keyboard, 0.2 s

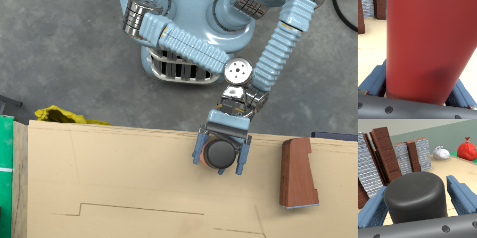R 95 905 -15, -24 6 -97, -97 0 24, 94. L 87 1086 -11, -55 14 -82, -83 0 56, 78. Camera 1139, 0 99 10, 100 0 0

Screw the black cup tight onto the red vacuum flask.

R> d5 s1 q12 L> x10
